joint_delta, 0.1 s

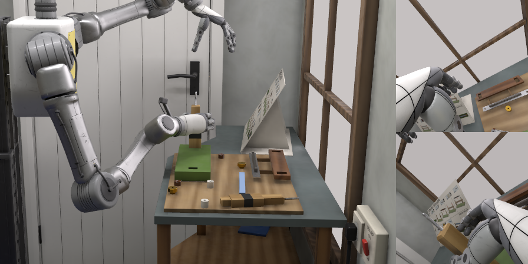R joints 14 13 -51 112 -18 -30 120, 536 125 156, 17 98 -14, 99 -17 3, 47, tips 13 19 134, 24 82 135, 6 82 136, -12 85 131. L joints 96 53 -63 126 74 -96 92, 579 64 402, 0 0 -100, -100 0 0, 104, tips 9 10 133, 25 -112 135, 6 -113 135, -11 -113 131. Torso joints 718. Camera 232 -1849 609, 15 96 -25, 99 -15 1

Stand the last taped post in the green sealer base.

R498514502516508496500501t500500500i501500500m500500500r500497500
